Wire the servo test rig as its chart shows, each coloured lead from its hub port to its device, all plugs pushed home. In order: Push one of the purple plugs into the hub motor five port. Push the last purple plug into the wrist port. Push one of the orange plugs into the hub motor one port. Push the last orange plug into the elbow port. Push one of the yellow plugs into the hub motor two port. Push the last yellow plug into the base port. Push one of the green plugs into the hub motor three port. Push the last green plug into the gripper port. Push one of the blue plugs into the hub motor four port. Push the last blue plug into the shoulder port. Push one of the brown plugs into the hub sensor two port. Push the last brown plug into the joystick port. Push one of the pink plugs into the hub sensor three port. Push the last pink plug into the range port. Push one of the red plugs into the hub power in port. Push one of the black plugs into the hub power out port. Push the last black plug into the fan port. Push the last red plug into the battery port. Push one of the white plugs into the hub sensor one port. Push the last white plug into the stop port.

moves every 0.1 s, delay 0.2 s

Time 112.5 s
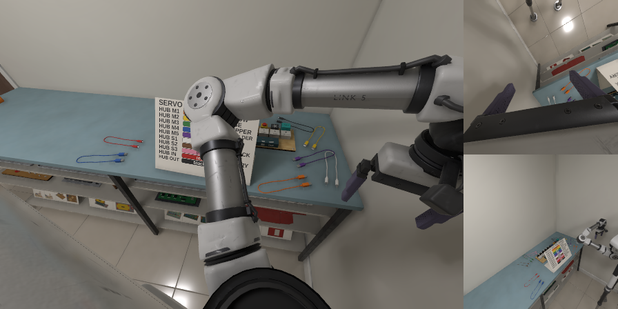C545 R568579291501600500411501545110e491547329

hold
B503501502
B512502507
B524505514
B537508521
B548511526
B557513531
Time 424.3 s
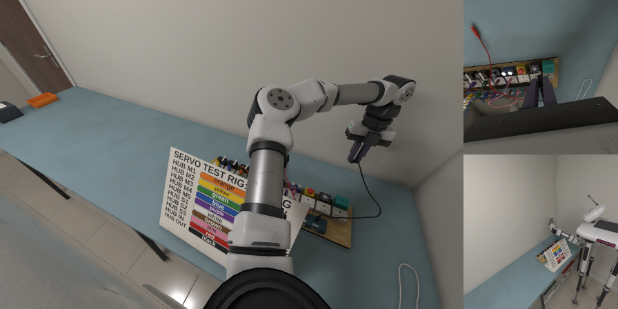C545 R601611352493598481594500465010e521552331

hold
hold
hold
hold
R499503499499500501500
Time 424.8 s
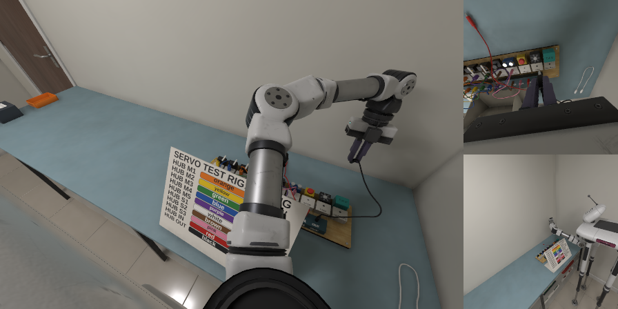C545 R598608349490596476592500461010e520552331

R498512495496501502500e503502500
R496524490493502503500e506503500
R493535486490503505500e509505500
R488542482487503507500e513506500
R486545480484502509500e518508499
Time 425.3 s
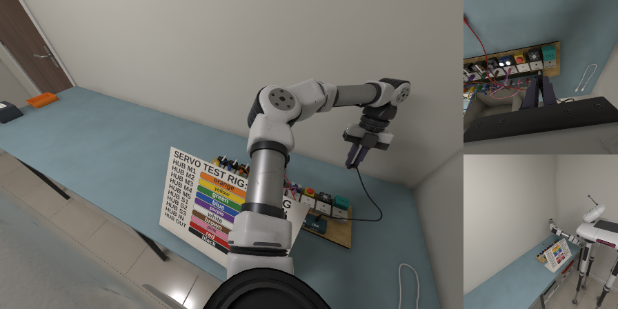C545 R597614346486594470591500460010e522552331

R484544481483501510500e521511498
R484539483483500509500e523512498
R484534485484499508500e521513498
R486527488486499507500e522513498
R489520492489499506500e518511497
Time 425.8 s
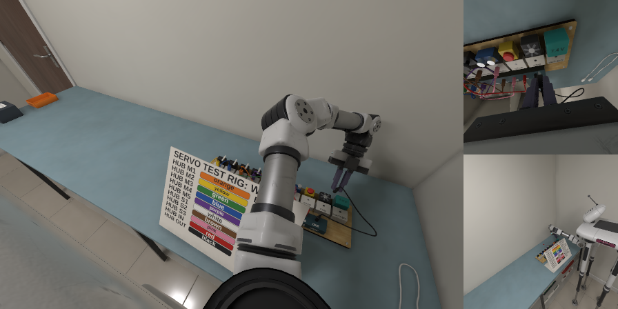C545 R590636337472579446590503457010e530557330

R493513495492499505500e513509497
R496507498e507505498
R498503499
hold
hold
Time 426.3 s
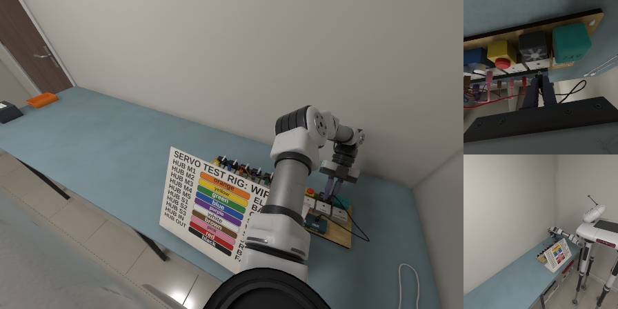C545 R586644334467568434591504458010e538562329

hold
R500504500498500498500
R499508499496500497500e494512504
R499509499e492515505
R500507500e494513504
R501505500e498510503
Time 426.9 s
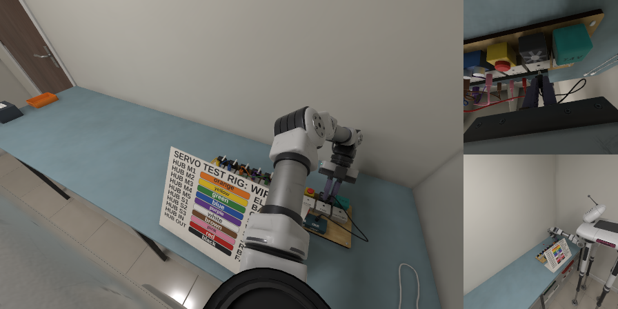C545 R585645334468567433591501458010e537564330

R500505500e497508502
R499505500e497507502
R500505500e496509502
R500505499e498506501
R500506499
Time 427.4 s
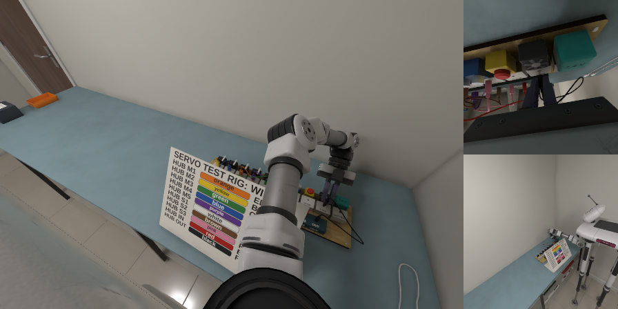C545 R586648334469566432591500458010e535569331

R500507499
R500508499501500499500
R499509499
R499510499
R500512499501500500500
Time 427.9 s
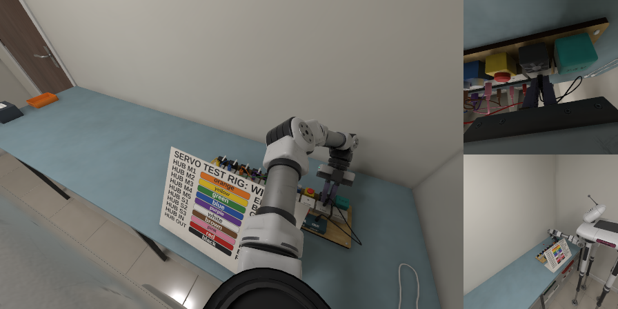C545 R586649334469566432591500458010e535571332

R500510499
hold
hold
R500506499
R500503499501500500500
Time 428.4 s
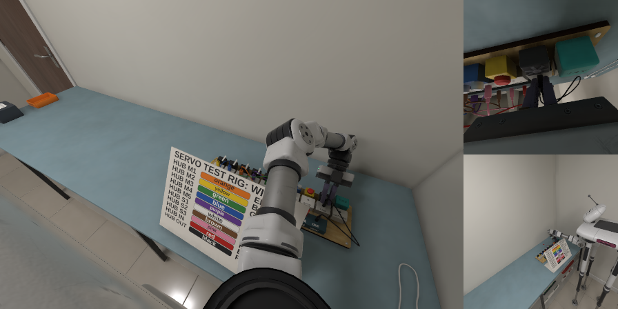C545 R586650334469566432591500458010e535572332

R500500499
R500499500500500500500
R499502500
R499505500
R500504499
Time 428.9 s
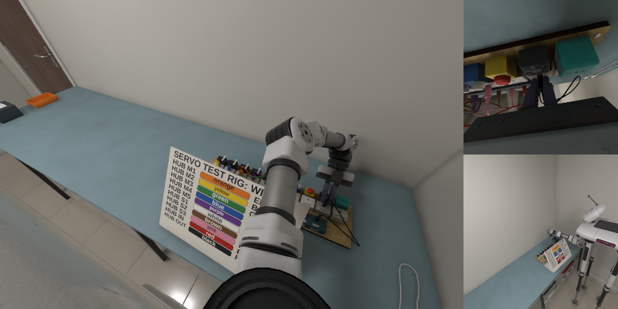C545 R586650334469566432591500458010e534571332

R500502499
hold
hold
R500500500500500500500
hold
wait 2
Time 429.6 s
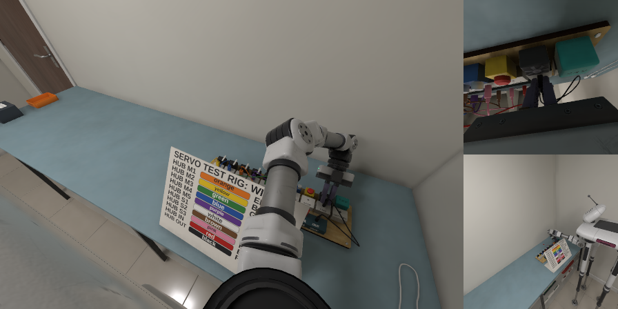C545 R586650334469566432591500458010e535572332

R500500500500500500510
R500500500500500500509
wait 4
R500500501
R501498502
R502493505
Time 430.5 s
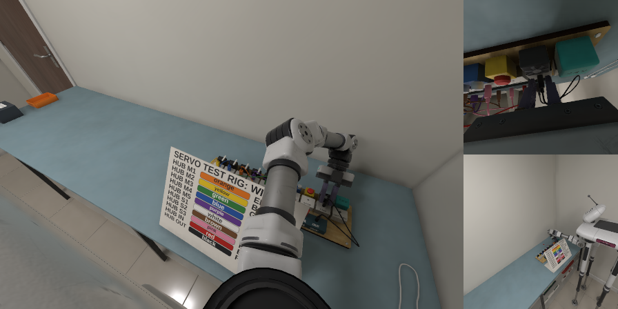C545 R586650334469566432591500458019e535572332

R504484508
R505476512502500499500
R505468516505500498500
R504465521510500496509
R502465524517499493500
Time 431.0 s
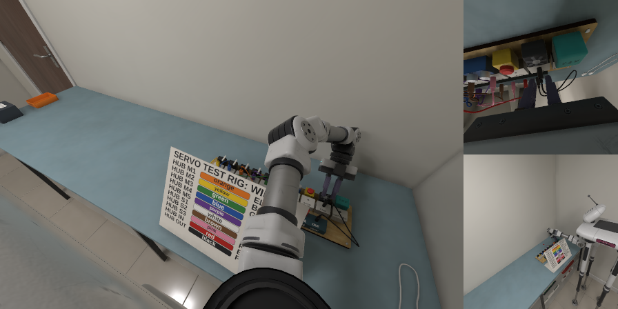C545 R587643338469567433591500458019e536570331

R499470527524498489500e466456499
R494476531531497487500e448462501
R490483536535497486500e437475502
R486490541537496485500e433487501
R482495543536495486500e435498500
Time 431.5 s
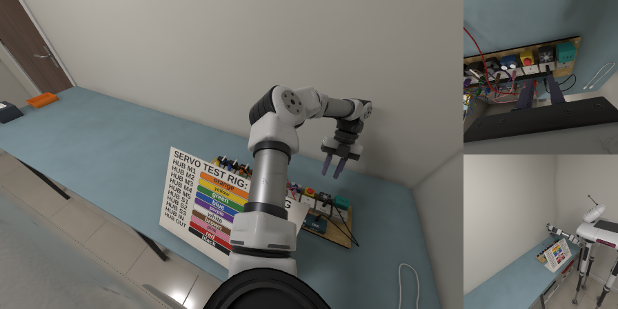C545 R587628351484592463592501461028e523552331

R480499541532494488500e443507499
R482501534525495491500e456509498
R487502524517496494500e472504497
R493502514511498496500
R496501507
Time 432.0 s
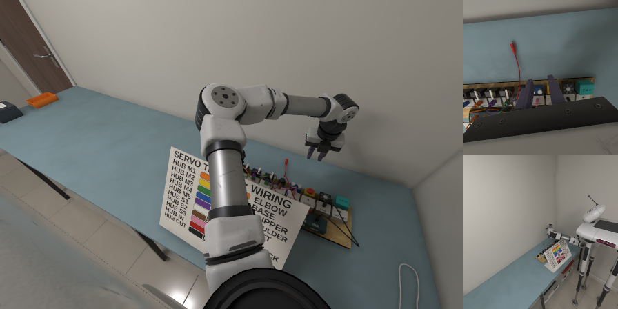C545 R578626370505599515595500470028e494551331

R498501503502500499500
R499500501
hold
hold
R500501501501500500500
R498504505503498501500
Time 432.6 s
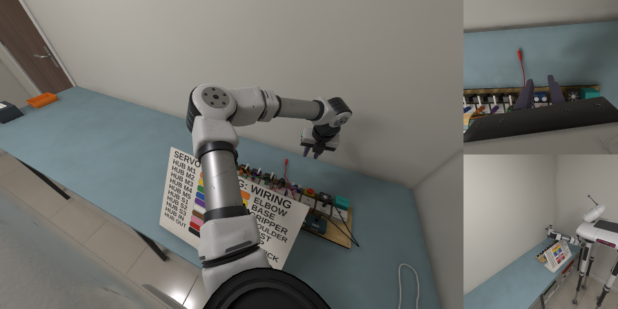C545 R577627373508597522596499471028e490551330

R495511512506496501500
R492519521511493501500
R488526528516492501500e506500501
R486529532519492499500e507497500
R485529532520494498500e506497500
